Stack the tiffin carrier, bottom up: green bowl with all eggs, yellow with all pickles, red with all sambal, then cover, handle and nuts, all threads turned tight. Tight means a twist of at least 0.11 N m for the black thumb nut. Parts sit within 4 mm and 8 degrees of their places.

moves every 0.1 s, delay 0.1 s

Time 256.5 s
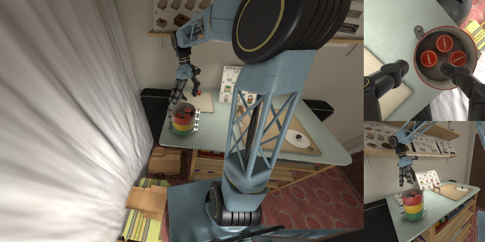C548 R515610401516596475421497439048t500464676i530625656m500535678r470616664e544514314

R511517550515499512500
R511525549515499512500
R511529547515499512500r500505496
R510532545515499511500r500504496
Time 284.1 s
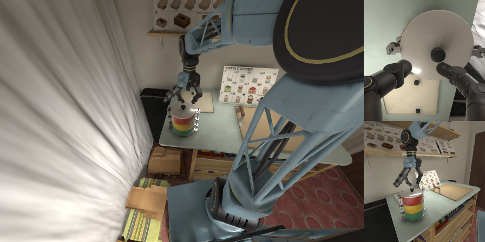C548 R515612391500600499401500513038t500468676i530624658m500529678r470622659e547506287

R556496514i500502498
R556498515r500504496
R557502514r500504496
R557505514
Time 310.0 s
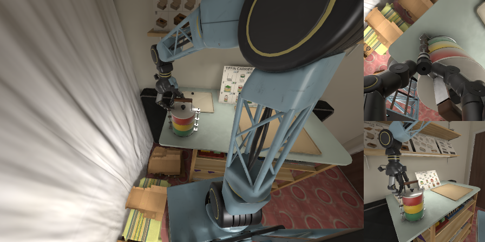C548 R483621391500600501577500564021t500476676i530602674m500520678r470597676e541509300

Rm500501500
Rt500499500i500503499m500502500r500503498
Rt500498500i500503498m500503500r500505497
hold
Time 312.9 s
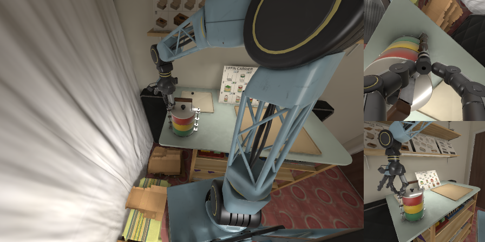C548 R483621391500600500458500591022t500476676i530625657m500521678r470621660e543510302

R500500501500543500500t500508497i500493506r500494505
R499499500500543500500t500509497i500492506m500491497r500493505
R500499500500543500500t500509497i500492506r500495504
R500499500501543500500i500492506r500496503
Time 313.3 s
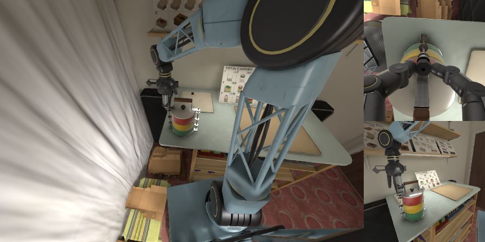C548 R483621391500600500520500598020t500476676i530617663m500519677r470614666e543510302

R500499501501543500500i500492505r500494504
R500499501500543500500i500492505r500497502
R500499501500535501500i500492505
R500499501500519500500i500492505r500499501
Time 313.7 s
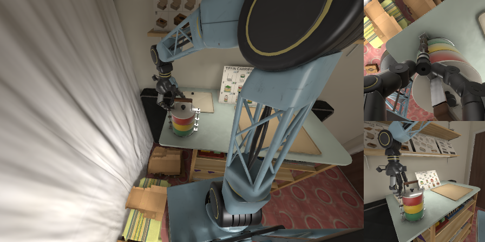C548 R483621391500600500573500568020t500476676i530607670m500519677r470607671e541509301

Ri500492504
hold
Rr500501499
R500499502501498501500t500505499i500501500m500495499r500501499
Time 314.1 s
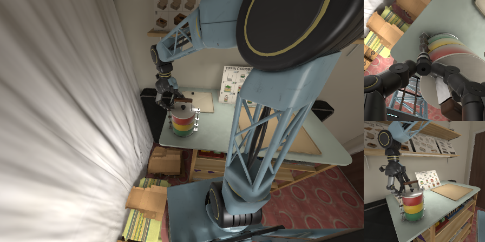C548 R483621391501600500584500555020t500476676i530598675m500519677r470607671e541509300

R500498502501494501500t500501500i500502499m500499500r500501500
R500498502501485500500t500499500i500502499m500501500
R500499501500471500500
R500500501500461500500t500499499m500501499
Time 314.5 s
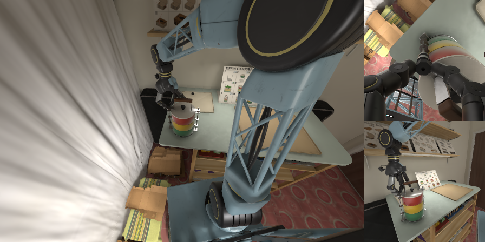C548 R483621391500600501575499566022t500474676i530599675m500520677r470608671e541509300

R501499500500457500500m500502500
R501500500500456500500t500499499
R500500500500456500500e506501504
R500500500500457499500
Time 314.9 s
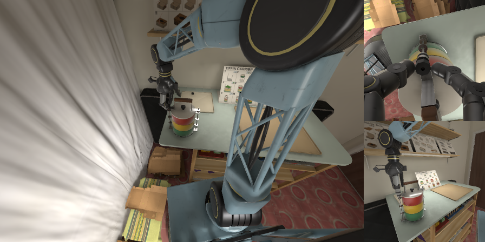C548 R483621392500600501530499595025t500473676i530599674m500521677r470606672e542509301

R500499500500457499500i500503498m500501500r500503498
R500499499500457500500i500508495r500507495
R500500500500457500500i500508496m500501500
R500500500500457500500i500510494m500501500r500509493
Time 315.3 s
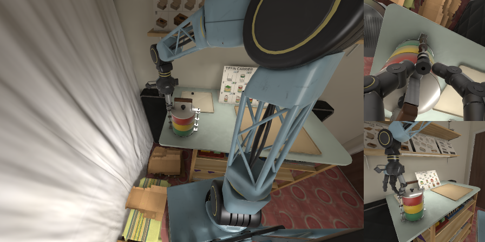C548 R483620391500600501468499595026t500473675i530602673m500522677r470607671e544510302

R499500500500467500500i500512492m500502500r500509493
R500500500500484500500i500513490m500502501
Ri500512491
Rr500513489
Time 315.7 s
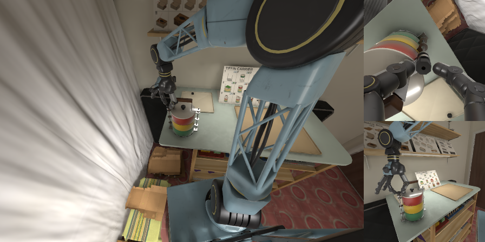C548 R483620391500600501429499571028t500473675i530616664m500524677r470612667e545510303

Rt500499500i500505496r500511491
R500500500500503500500t500503501m500496500r500510491
R500501500499508499500t500504501m500495500
R500501500499519499500t500504500m500495500r500503497
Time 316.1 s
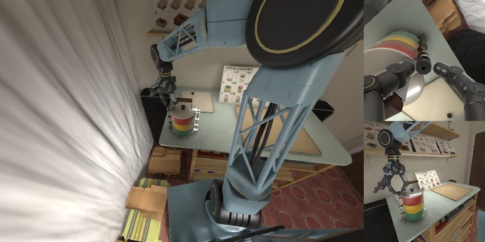C548 R483621391500600501431499573027t500474676i530625657m500523678r470622660e545510303

R500501500500532500500t500502500m500499500
R500500500501540500500t500503498i500499501m500495498r500503497
R500500500500543500500t500506498i500496504m500491497r500500499
R500500501500543500500t500508497i500491508m500488495r500496504
